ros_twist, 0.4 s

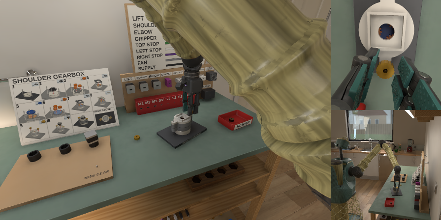R 113 -754 928, 0 1 -100, 16 -99 -1, 31. Camera 365 -162 1263, -20 -86 -47, -97 24 -3

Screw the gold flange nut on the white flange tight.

twist: {linear: {x: -0.002, y: 0.001, z: -0.001}, angular: {x: -0.01, y: 0.01, z: -0.23}}
gripper: {position: 0.031}
